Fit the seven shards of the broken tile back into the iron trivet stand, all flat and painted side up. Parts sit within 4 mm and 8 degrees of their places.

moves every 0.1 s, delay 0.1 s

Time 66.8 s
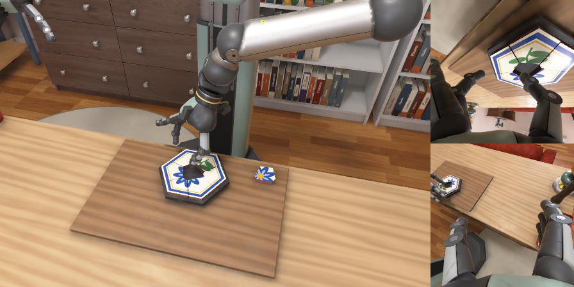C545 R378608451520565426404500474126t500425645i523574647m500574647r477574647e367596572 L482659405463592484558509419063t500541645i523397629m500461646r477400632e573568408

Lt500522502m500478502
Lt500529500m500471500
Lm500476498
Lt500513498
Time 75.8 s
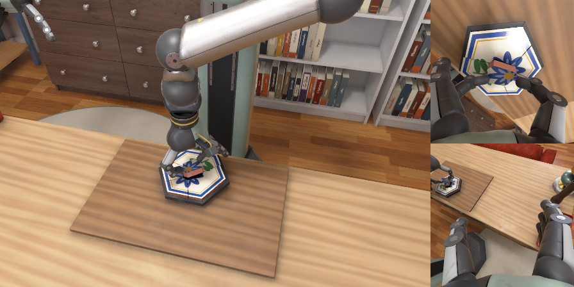C545 R378609451520565426404500474126t500425645i523574647m500574647r477574647e367596572 L486660392503600501422503438043t500531629i523409638m500471631r477409638e544557403

L518498502501507500500e532488501
L534499502500513500500
L547500502500517500500
L554501502500519500500
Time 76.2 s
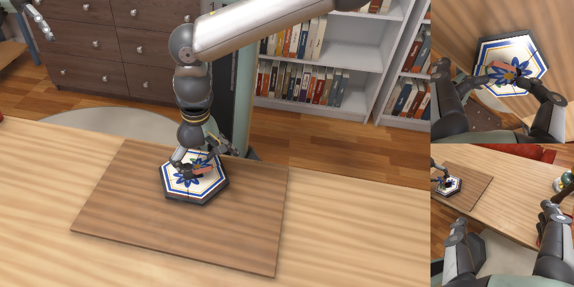C545 R378608451521565426404500473126t500425645i523574647m500574647r477574647e367596572 L494658392503600501415503447043t500531629i523409638m500471631r477409638e551552403

L556501503500521500500
L555502503500521500500
L551506503500519500500
L539513502500515500500
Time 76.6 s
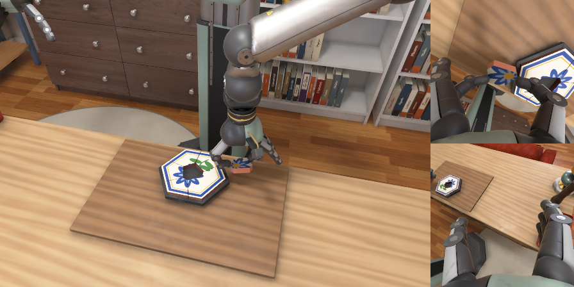C545 R378608451520565426404500473126t500425645i523574647m500574647r477574647e367596572 L521659394502600500402502478043t500531629i523409638m500471631r477409638e579551410

L527519502500510499500
L514517502500505499500
L504511500e520514509
L499508501e515513507
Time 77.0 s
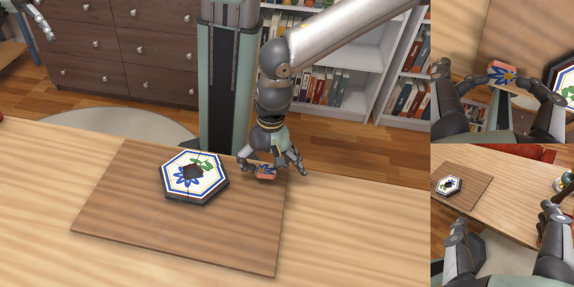C545 R378608451520565426404500474126t500425645i523574647m500574647r477574647e367596572 L532665394503600500400503491043t500531629i523409638m500471631r477409638e584553412

L499508501500500500500e512508506
L498507501
L499506502
L498504502
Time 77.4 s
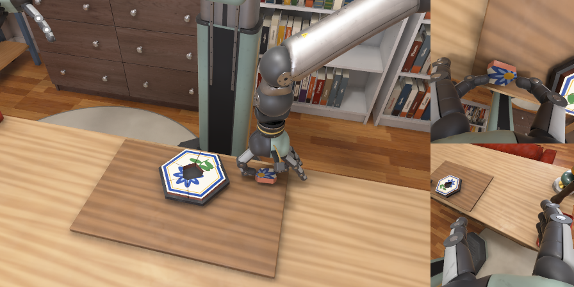C545 R378608451520565426404500474126t500425645i523574647m500574647r477574647e367596572 L532669394502600500400502491043t500531629i523409638m500471631r477409638e584557412

L498503501
hold
hold
L499500502
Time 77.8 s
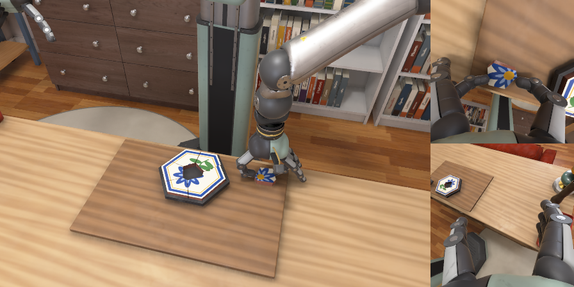C545 R378609451520565426404500474126t500425645i523574647m500574647r477574647e367596572 L532670394502600500400502491043t500531629i523409638m500471631r477409638e584557412

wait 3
Lt500499500m500502499
L499501501501500500500t500501500m500501500
Lm500499500
Lt500501500
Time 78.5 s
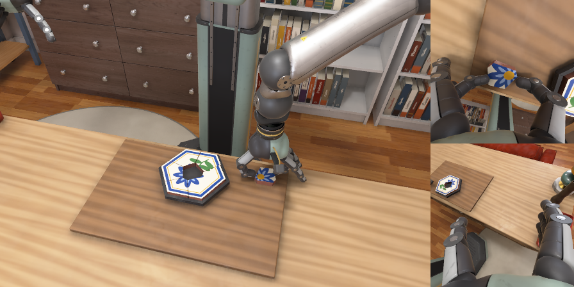C545 R378608451520565426404500474126t500425645i523574647m500574647r477574647e367596572 L532670394502600501400502491043t500532629i523409638m500471631r477409638e584557412

Lt500502500m500498500
Lt500502500i500499499m500497500r500499499
L498499502t500504503i500494495m500495503r500494496
L498498502i500491493r500491494
L499494501i500492494r500491494
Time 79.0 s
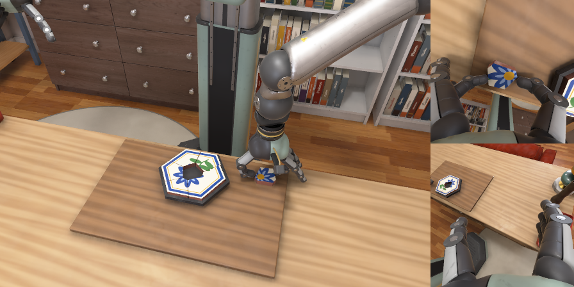C545 R378608451520565426404500474126t500425645i523574647m500574647r477574647e367596572 L532670394502600501400502491048t500534630i523408637m500468631r477407637e584557412

L499490501499500500500i500495496r500495495
L499487501i500496497
L499487502r500497497
L499492502
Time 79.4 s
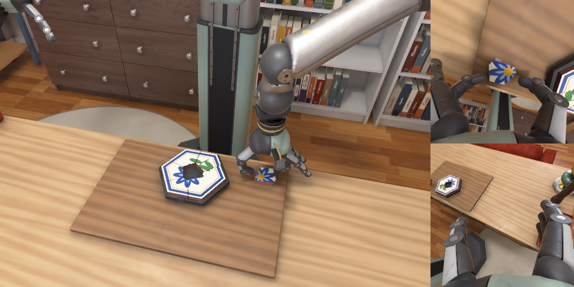C545 R378608451520565426404500473126t500425645i523574647m500574647r477574647e367596572 L532666394502600500400502491053t500536632i523400631m500466634r477401633e585555412

Lr500496496
Lr500496496
hold
Lr500496496
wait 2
L499500501
L499500500500499500500r500496496
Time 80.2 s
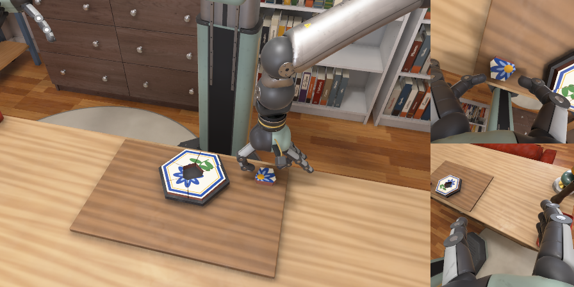C545 R378608451520565426404500474126t500425645i523574647m500574647r477574647e367596572 L532664394502600500400502491053t500536632i523398629m500466634r477402633e586555413

L499500499500498500500
L499501499500497499500
hold
Lr500496496
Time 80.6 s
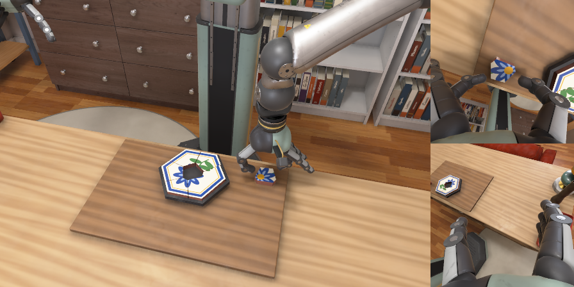C545 R378608451520565426404500474126t500425645i523574647m500574647r477574647e367596572 L532664394503600500401503488053t500536632i523398629m500466634r477402633e586555413

hold
hold
Lr500494494
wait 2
L498506501r500496496
L498511501
